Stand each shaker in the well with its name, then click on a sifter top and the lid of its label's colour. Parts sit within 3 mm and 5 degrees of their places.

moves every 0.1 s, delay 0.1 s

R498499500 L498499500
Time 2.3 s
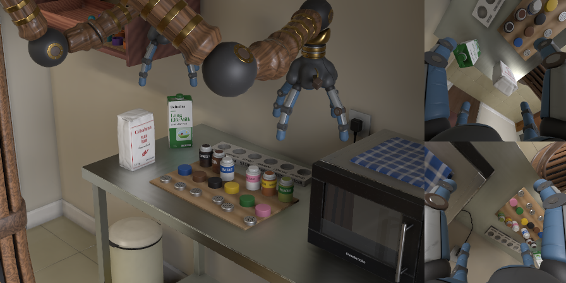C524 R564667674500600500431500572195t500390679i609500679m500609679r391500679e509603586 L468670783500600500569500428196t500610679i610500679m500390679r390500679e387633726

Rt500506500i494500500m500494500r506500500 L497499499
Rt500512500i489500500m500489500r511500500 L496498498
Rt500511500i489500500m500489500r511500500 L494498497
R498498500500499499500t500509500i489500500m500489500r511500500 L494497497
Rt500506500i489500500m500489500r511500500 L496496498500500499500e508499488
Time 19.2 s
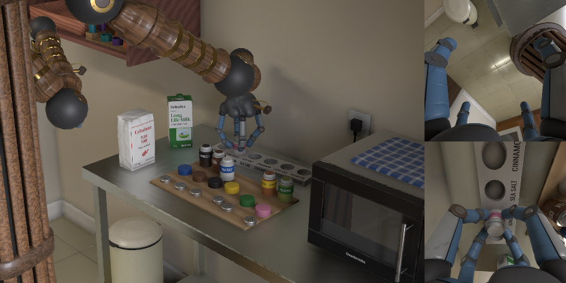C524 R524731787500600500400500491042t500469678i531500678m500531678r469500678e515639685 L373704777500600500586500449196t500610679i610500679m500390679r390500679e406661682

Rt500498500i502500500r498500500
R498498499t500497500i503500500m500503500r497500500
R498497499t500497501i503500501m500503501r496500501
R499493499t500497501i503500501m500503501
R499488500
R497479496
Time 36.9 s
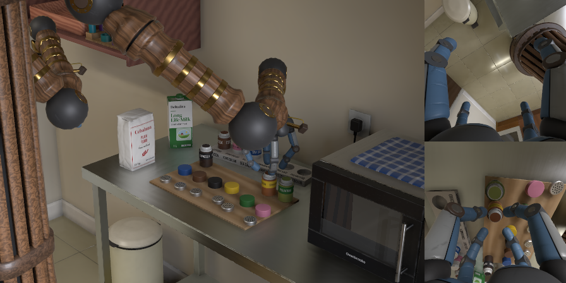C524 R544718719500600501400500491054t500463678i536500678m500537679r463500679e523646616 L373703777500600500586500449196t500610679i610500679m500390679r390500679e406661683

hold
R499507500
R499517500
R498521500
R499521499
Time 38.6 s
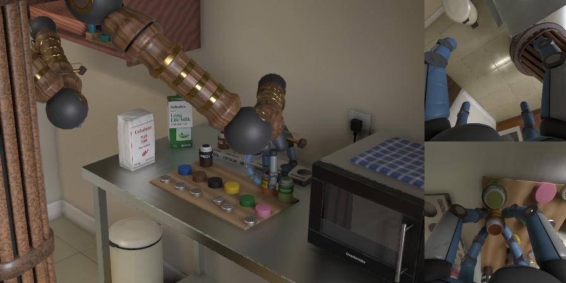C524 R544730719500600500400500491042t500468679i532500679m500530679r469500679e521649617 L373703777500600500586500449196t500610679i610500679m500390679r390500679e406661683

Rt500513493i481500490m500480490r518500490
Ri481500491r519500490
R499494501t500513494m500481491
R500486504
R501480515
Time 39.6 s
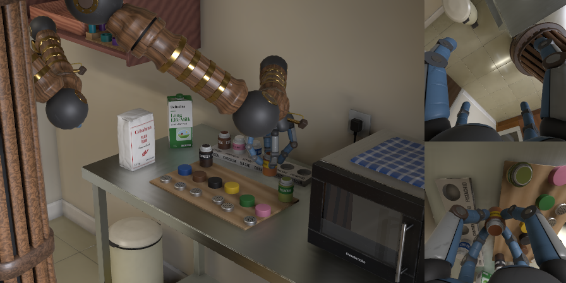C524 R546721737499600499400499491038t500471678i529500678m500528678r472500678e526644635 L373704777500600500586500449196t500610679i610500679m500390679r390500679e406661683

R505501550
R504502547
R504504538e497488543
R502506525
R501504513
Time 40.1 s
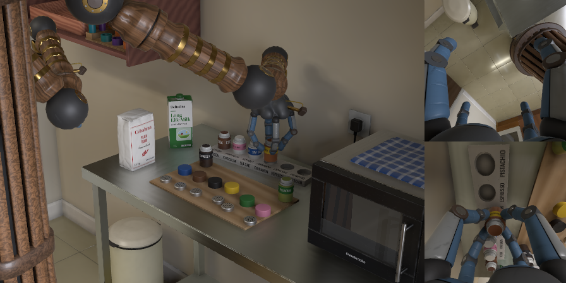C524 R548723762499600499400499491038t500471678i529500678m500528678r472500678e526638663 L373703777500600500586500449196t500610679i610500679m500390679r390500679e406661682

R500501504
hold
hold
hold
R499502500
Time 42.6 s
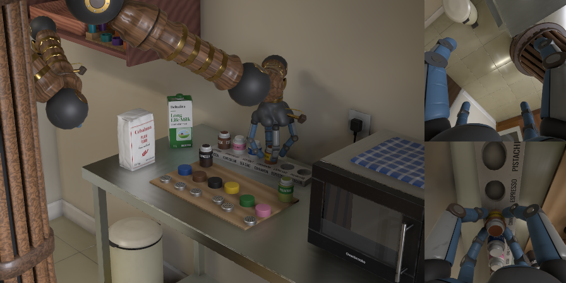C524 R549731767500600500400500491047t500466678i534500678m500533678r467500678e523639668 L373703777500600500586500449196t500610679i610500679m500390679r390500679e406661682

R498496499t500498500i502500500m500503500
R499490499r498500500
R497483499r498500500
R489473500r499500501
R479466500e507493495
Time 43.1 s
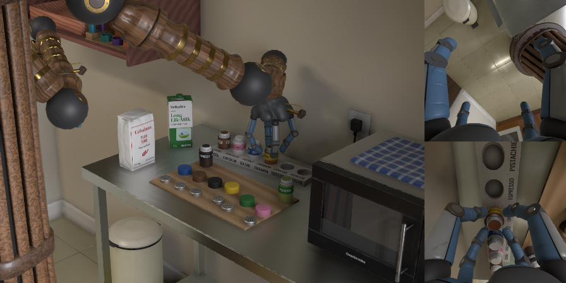C524 R548726767500600500400500491053t500464678i536500678m500536678r464500678e524638667 L373703777500600500586500449196t500610679i610500679m500390679r390500679e406661682

R466471500i501500500e504497495
R455482500e498504498
R448492501e493509501
R447497501e491511503
R446501501e489512505
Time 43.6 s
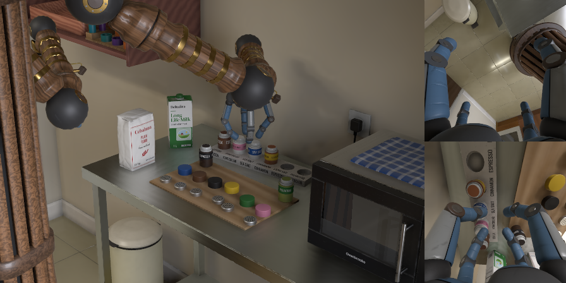C524 R526715767501600501400501491053t500464678i537500678m500536678r464500679e525639663 L373703777500600500586500449196t500610679i610500679m500390679r390500679e406661683

R447502500e489512506
R450504500
R455505500
R467505500
R480506500
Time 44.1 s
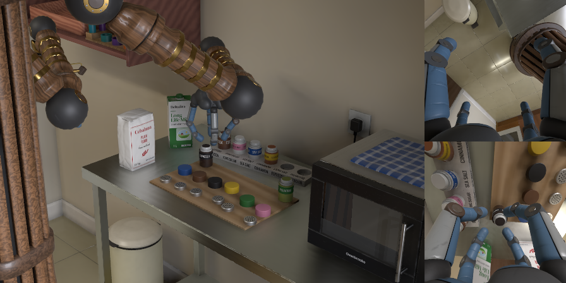C524 R500717767500600500400500491053t500464678i537500678m500536678r464500679e519646665 L373703777500600500586500449196t500610679i610500679m500390679r390500679e406661682

R490503500
R496501500
hold
hold
R499507500
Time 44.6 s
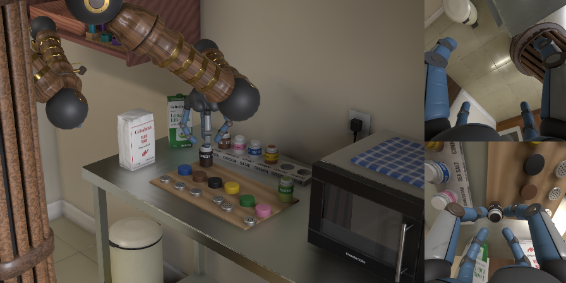C524 R497719768500600500400500491053t500464678i537500678m500536678r464500679e517648666 L373703777500600500586500449196t500610679i610500679m500390679r390500679e406661682

R499516500
R499521499
R500520499
R499515499
R499509499
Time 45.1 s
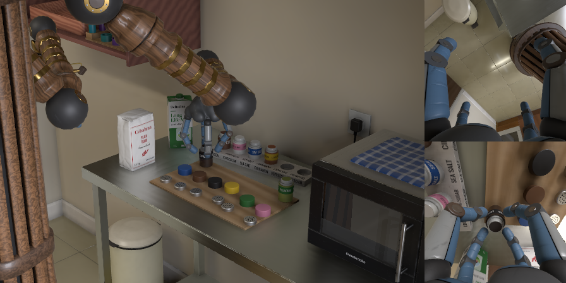C524 R497728768500600500400500491053t500464678i537500678m500536678r464500679e515651665 L373703777500600500586500449196t500610679i610500679m500390679r390500679e406661682

hold
hold
hold
Rt500504501i496500501m500496501r505500500
hold
R498499500t500505500i495500500m500495500r506500500
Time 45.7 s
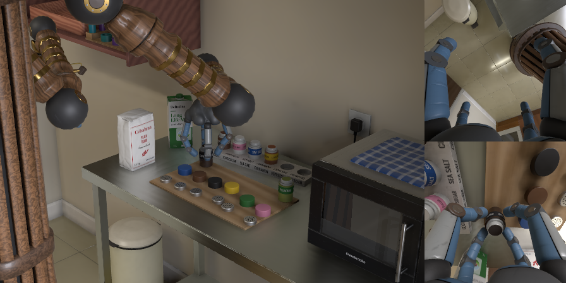C524 R497730768500600500400500491050t500466679i536500679m500535679r465500679e514652665 L373703777500600500586500449196t500610679i610500679m500390679r390500679e406661682

Rt500505500i494500500m500494500r505500500
Rt500504498i495500498m500495498r504500498
Rt500508496i489500495m500489495r510500495
Rt500512494i483500491m500482491r517500491
Rt500513493i481500490m500480490r519500490
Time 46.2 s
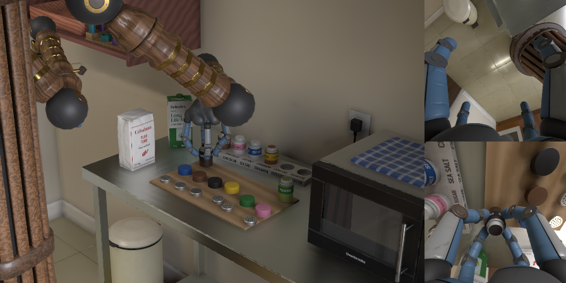C524 R497730768500600500400500491040t500471678i530500678m500530678r471500678e514652665 L373703777500600500586500449196t500610679i610500679m500390679r390500679e406661682

R502495498t500513494r519500491
R506488495i482500491
R515484489
R527484480e514491481
R537486474e516490474
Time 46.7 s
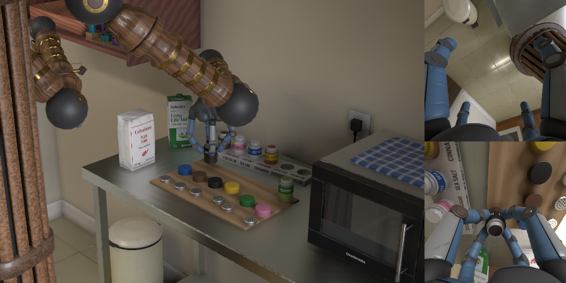C524 R502725764500600500400500491038t500471678i529500678m500529678r471500678e516651662 L373704777500600500586500449196t500610679i610500679m500390679r390500679e406661682

R542490472e514492472
R544493472e512493473
R545494473e511491476
R546494478e511489482
R548494484e511487489
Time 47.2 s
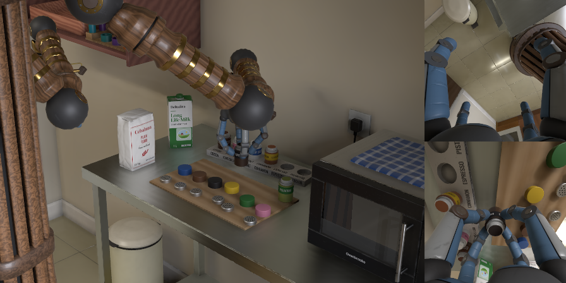C524 R524721751500600500400500491038t500471678i529500678m500529678r471500678e524646646 L373703777500600500586500449196t500610679i610500679m500390679r390500679e406661683

R549495494
R549495508
R545498519
R540502525
R529507522
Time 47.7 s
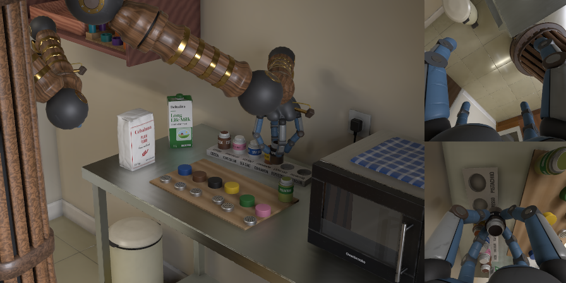C524 R554720752499600500400499491038t500471678i529500678m500529678r471500678e529638650 L373703777500600500586500449196t500610679i610500679m500390679r390500679e406661683

R515511513
R505510504
R500504500
hold
hold
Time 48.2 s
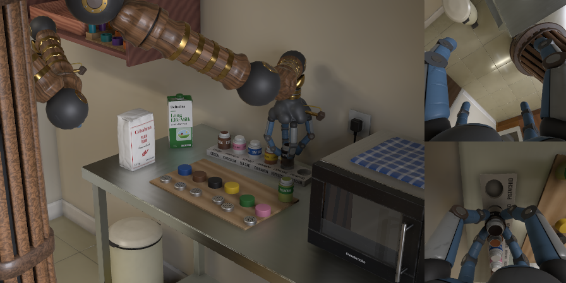C524 R561725757500600500400500491038t500471678i529500678m500529678r471500678e529636660 L373703777500600500586500449196t500610679i610500679m500390679r390500679e406661682

hold
hold
R498499500
R498499500
R498498500
hold
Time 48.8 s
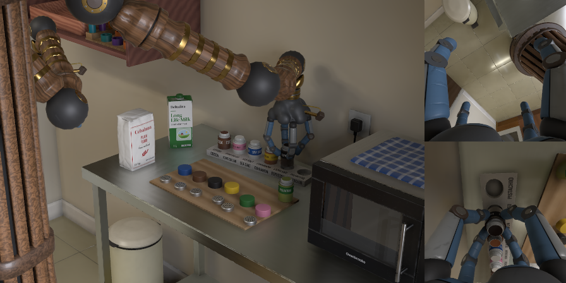C524 R561725757500600500400500491038t500471678i529500678m500529678r471500678e528636660 L373703777500600500586500449196t500610679i610500679m500390679r390500679e406661683

hold
hold
R499502500
R500506500
R499508500
R498508500
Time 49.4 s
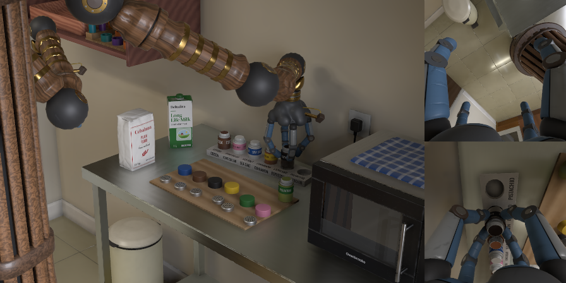C524 R561726758500600500400500491038t500471678i529500678m500529678r471500678e528636660 L373703777500600500586500449196t500610679i610500679m500390679r390500679e406661683

R498507499
R499505499
R499503500
R499502500i482499492m500480490r518501491
hold
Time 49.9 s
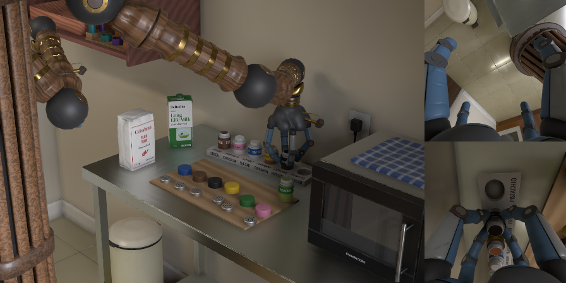C524 R561731758500600500400500491038t500471678i529500678m500529678r471500678e527638661 L373703777500600500586500449196t500610679i610500679m500390679r390500679e406661683

hold
Rt500506497i491499496m500490495r509501496
Rt500501500i500501500m500499500r501500500
Rt500499500i501500500m500501500r499500500
Rt500498500i501500500m500501500r498500500
Rt500498500i502500500m500502500r498500500
Rt500497500i502500500m500502500r497500500
Ri503500500m500503500
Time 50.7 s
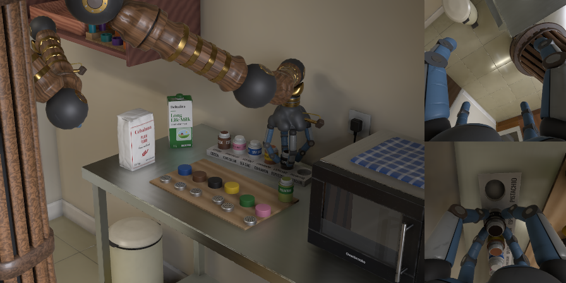C524 R561731758500600500400500491043t500469678i531500678m500531678r469500678e527638662 L373704777500600500586500449196t500610679i610500679m500390679r390500679e406661683

R498498499t500498500i502500500r498500500
R498497499t500497500i503500500m500503500r497500500
Rm500503500e502496503
R499493500r497500500
R499486500i502500501r498500501
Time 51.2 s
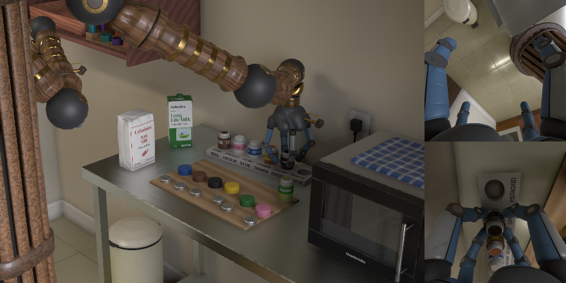C524 R561731758500600500400500491051t500465678i535500678m500535678r465500678e527637661 L373703777500600500586500449196t500610679i610500679m500390679r390500679e406661683

R497478496t500499501
R496469488
R496468476500501500500
R494475463500503500500
R493486454500504501500e502505456
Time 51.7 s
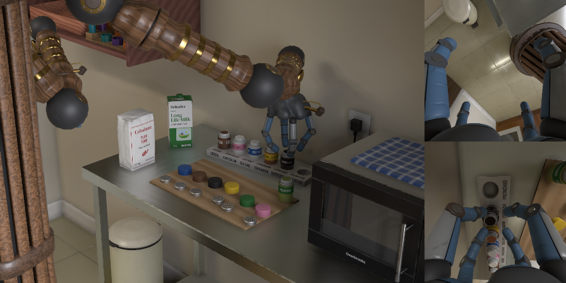C524 R560718752501600500400501491054t500463679i537500679m500537678r463500679e531635652 L373704777500600500586500449196t500610679i610500679m500390679r390500679e406661683

R493494451499506501500e498507455
R492499451499507501500e493511456
R491502451499507501500e490512456
R493503452499506501500
R493505455499504501500
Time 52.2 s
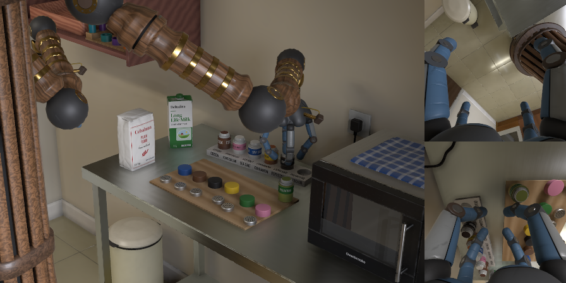C524 R557715726501600501400501503054t500463679i537500679m500537679r463500679e528641625 L373703777500600500586500449196t500610679i610500679m500390679r390500679e406661683

R494506463
R495506476
R497505487
hold
hold
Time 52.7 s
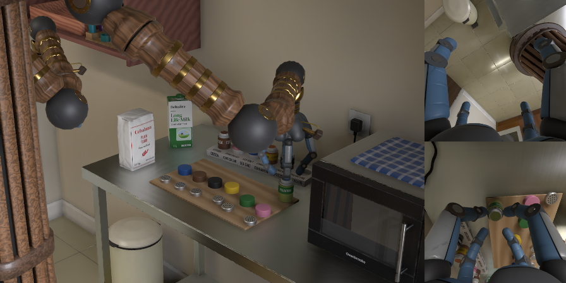C524 R555718709500600501400500506054t500463679i537500679m500537679r463500679e523645610 L373703777500600500586500449196t500610679i610500679m500390679r390500679e406661683

hold
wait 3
R499499499
hold
hold
hold
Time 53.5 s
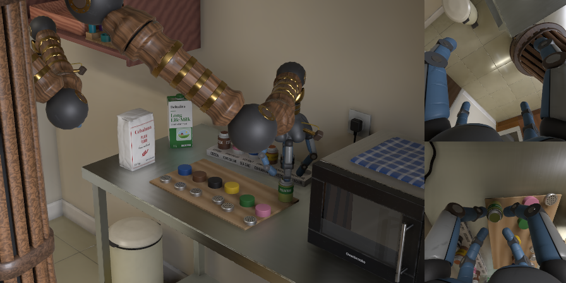C524 R555718709500600500400500506054t500463679i537500679m500537679r463500679e523644610 L373703777500600500586500449196t500610679i610500679m500390679r390500679e406661683

R499507499
R499516500
R499521500
R498521500
R498515500
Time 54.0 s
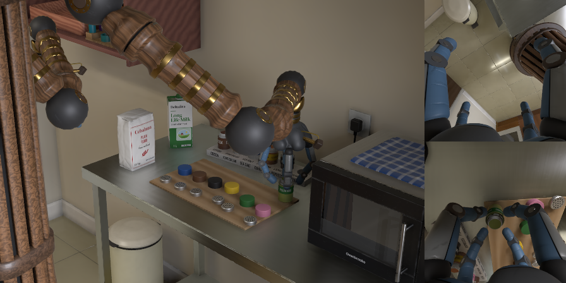C524 R555726709500600500400500506054t500463679i537500679m500537679r463500679e521646611 L373703777500600500586500449196t500610679i610500679m500390679r390500679e406661683

R499508500
R499503499
hold
hold
hold
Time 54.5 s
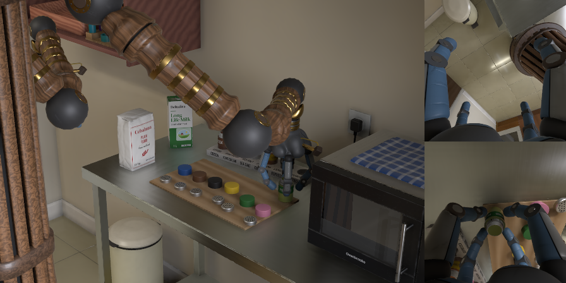C524 R555730709500600500400500506054t500463679i537500679m500537679r463500679e520648611 L373703777500600500586500449196t500610679i610500679m500390679r390500679e406661683

Rt500504500i497500500m500498501r503500500
Rt500506500i494500500m500496501r506500500
Rt500506500
Rt500505500i494500500m500494500r506500500
Rt500503499i497500499m500496499r503500499
Rt500508496i490500495m500489495r511500495
R499497500t500511494i484500492m500484492r516500492
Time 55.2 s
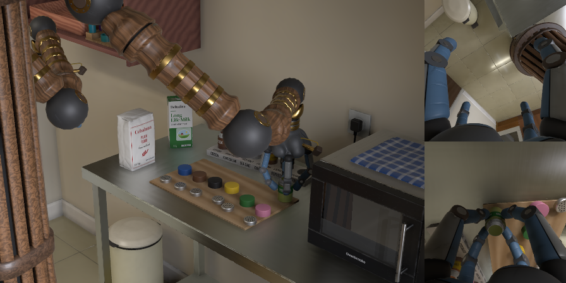C524 R555730709500600500400500506042t500470679i531500679m500531680r469500679e520648611 L373703777500600500586500449196t500610679i610500679m500390679r390500679e406661683

R500491502
R501484506t500512494i482500491m500482491r519500491
R506480516t500513494i481500491m500481491
R513480527500499499500r519499491
R517487537500496499500m499481491
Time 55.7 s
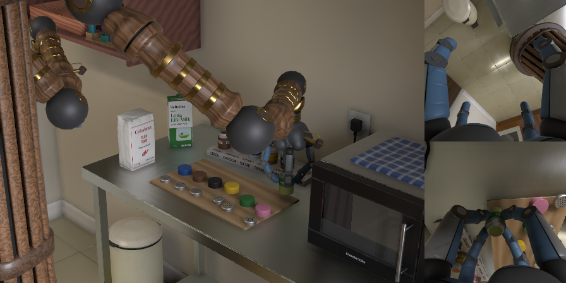C524 R557724713500600500400500506038t500472678i529500678m501530678r471500678e523646614 L373703777500600500586500449196t500610679i610500679m500390679r390500679e406661683

R519494542500493500500e518482545
R519498543500492500500e515482548
R520500543501493499500e510485549
R518502540501494499500e506487547
R516503535501496499500e503488544
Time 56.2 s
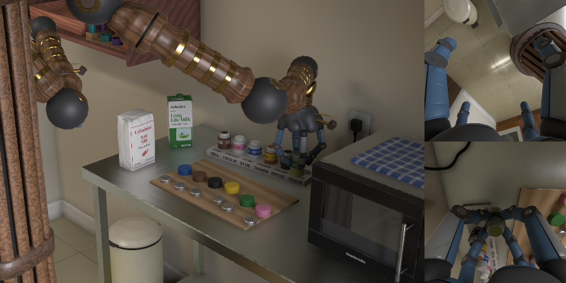C524 R568722736499600499400499495038t500472678i529500678m500530678r471500678e531637639 L373704777500600500586500449196t500610679i610500679m500390679r390500679e406661683

R511505525501498499500
R507505514
R502502506
hold
R499499499
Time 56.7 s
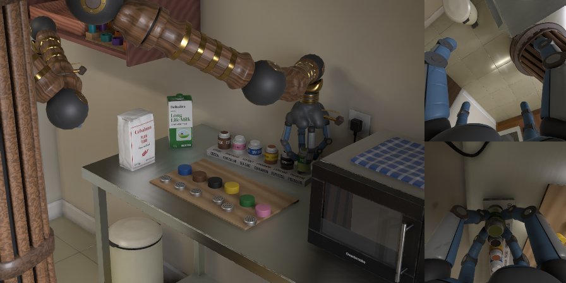C524 R574725748499600500400499491038t500472678i529500678m500530678r471500678e531633654 L373704777500600500586500449196t500610679i610500679m500390679r390500679e406661683

hold
hold
R499502499500500499500
R499506499
R499508499
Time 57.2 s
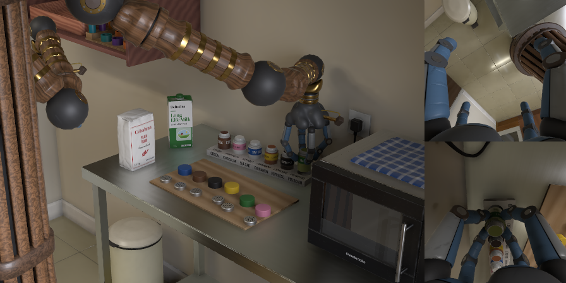C524 R574725748500600500400500491038t500472678i529500678m500530678r471500678e531634654 L373703777500600500586500449196t500610679i610500679m500390679r390500679e406661683

R499508499
R499507499
R499505500
R499504500
R498503500
